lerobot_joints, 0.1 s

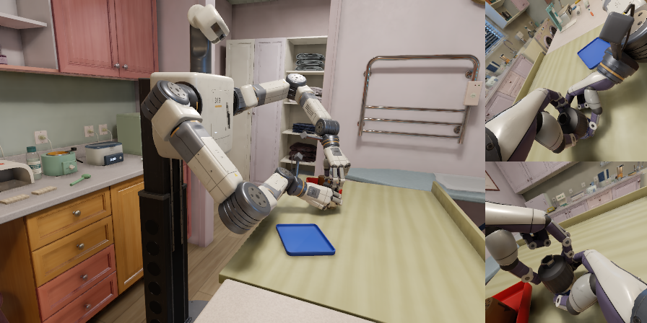R joints 47 12 -91 101 -17 -63 149, 490 176 914, 30 81 -50, 94 -34 0, 48, tips 15 15 124, 24 78 125, 7 78 125, -10 42 56, -22 42 51. L joints 114 53 -137 114 100 -23 -11, 491 179 967, 1 0 -100, -51 86 0, 48, tips 14 -15 124, 24 -78 126, 5 -78 125, -10 -42 56, -22 -42 51. Torso joints 747. Base. Camera 525 -860 1281, -34 91 -23, 93 35 3
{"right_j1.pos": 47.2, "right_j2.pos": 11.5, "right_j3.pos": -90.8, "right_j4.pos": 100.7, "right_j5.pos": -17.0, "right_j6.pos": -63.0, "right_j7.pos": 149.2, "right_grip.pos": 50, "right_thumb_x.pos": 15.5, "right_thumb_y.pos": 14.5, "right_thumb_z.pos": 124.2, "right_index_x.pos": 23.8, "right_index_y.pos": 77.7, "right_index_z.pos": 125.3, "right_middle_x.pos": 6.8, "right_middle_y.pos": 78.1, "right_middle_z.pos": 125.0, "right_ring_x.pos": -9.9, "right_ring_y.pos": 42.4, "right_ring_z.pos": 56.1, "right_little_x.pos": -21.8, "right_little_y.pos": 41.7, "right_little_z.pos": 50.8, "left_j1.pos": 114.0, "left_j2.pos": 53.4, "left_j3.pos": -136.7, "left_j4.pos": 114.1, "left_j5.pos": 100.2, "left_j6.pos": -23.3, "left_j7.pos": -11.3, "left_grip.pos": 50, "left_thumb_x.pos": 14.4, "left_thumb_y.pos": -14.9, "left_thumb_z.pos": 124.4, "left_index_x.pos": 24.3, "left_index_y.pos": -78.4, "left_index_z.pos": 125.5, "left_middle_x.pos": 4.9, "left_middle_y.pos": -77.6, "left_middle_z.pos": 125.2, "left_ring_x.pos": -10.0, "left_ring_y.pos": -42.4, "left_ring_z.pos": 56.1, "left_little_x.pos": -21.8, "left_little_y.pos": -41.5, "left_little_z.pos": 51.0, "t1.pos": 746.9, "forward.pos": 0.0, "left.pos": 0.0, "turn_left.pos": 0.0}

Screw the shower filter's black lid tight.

{"right_j1.pos": 47.2, "right_j2.pos": 11.6, "right_j3.pos": -90.8, "right_j4.pos": 100.5, "right_j5.pos": -16.9, "right_j6.pos": -62.9, "right_j7.pos": 149.2, "right_grip.pos": 35, "right_thumb_x.pos": 18.2, "right_thumb_y.pos": 60.8, "right_thumb_z.pos": 107.3, "right_index_x.pos": 22.1, "right_index_y.pos": 51.4, "right_index_z.pos": 118.3, "right_middle_x.pos": 5.2, "right_middle_y.pos": 55.5, "right_middle_z.pos": 117.9, "right_ring_x.pos": -10.2, "right_ring_y.pos": 41.8, "right_ring_z.pos": 56.4, "right_little_x.pos": -21.1, "right_little_y.pos": 40.8, "right_little_z.pos": 51.2, "left_j1.pos": 103.2, "left_j2.pos": 56.2, "left_j3.pos": -122.3, "left_j4.pos": 108.3, "left_j5.pos": 114.5, "left_j6.pos": -35.4, "left_j7.pos": -38.6, "left_grip.pos": 34, "left_thumb_x.pos": 20.0, "left_thumb_y.pos": -61.4, "left_thumb_z.pos": 108.2, "left_index_x.pos": 21.5, "left_index_y.pos": -51.8, "left_index_z.pos": 118.6, "left_middle_x.pos": 5.2, "left_middle_y.pos": -54.1, "left_middle_z.pos": 117.1, "left_ring_x.pos": -10.5, "left_ring_y.pos": -41.9, "left_ring_z.pos": 56.5, "left_little_x.pos": -21.1, "left_little_y.pos": -40.7, "left_little_z.pos": 51.7, "t1.pos": 746.1, "forward.pos": 0.0, "left.pos": -0.1, "turn_left.pos": 0.0}
